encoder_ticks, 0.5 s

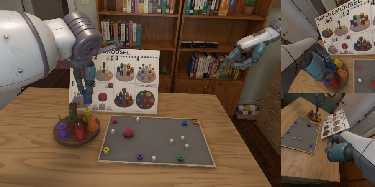R joints 131 53 -74 86 111 -78 -32, 802 -261 252, 0 0 -100, 39 92 0, 0, tips 44 96 117, 40 136 150, 8 50 80. L joints 152 60 -105 111 68 -82 76, 772 327 197, 0 0 -100, -90 -43 0, 23, tips 21 -35 153, 34 -79 154, 9 -79 154. Torso joints 280. Camera 181 204 530, 86 -10 -50, -10 -99 3
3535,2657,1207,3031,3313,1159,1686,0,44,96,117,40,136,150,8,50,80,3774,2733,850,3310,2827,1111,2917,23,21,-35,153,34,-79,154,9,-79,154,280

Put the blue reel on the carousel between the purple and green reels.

3535,2657,1207,3031,3313,1159,1686,0,44,96,117,40,136,149,8,49,80,3765,2781,841,3223,2804,1118,2878,8,22,-43,152,33,-76,153,9,-75,153,280
